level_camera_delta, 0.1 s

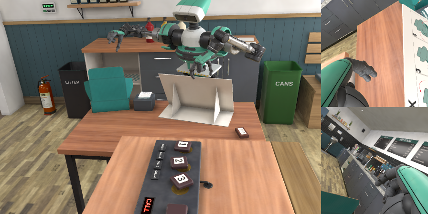R -319 428 1835, -30 72 -63, -32 -70 -64, 55, tips 15 -1 124, 15 94 125, 6 43 74, -10 40 66, -21 39 60. L 195 520 1472, 5 100 2, 99 -6 16, 80, tips 15 1 124, 24 -94 126, 6 -94 125, -10 -40 66, -22 -39 60. Base. Camera 814, -2 43 90, 100 5 0

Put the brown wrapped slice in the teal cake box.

R500500500500500500499t500500500i500499500m500500499r499500500l500501500 L534520462499502500499t500499500i500500500m500500500r500500500l500500500 B500500500
